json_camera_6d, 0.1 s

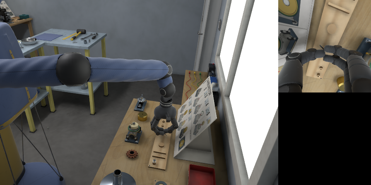R 129 214 1193, -1 87 50, -100 0 -4, 0, tips 0 -10 158, 15 7 160, -15 7 159. Base. Camera 810, 2 -87 -50
{"arm": {"position": [0.129, 0.214, 1.193], "rotation": [0.034, 0.500, -0.865, -0.999, 0.005, -0.037], "gripper": 0.000, "thumb": [0.000, -0.010, 0.158], "index": [0.015, 0.007, 0.160], "middle": [-0.015, 0.007, 0.159]}, "base": [0.000, 0.000, 0.000]}

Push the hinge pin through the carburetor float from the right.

{"arm": {"position": [0.121, 0.186, 1.175], "rotation": [0.164, 0.458, -0.874, -0.985, 0.121, -0.122], "gripper": 0.000, "thumb": [0.000, -0.009, 0.158], "index": [0.015, 0.007, 0.159], "middle": [-0.015, 0.007, 0.159]}, "base": [0.000, 0.000, 0.000]}
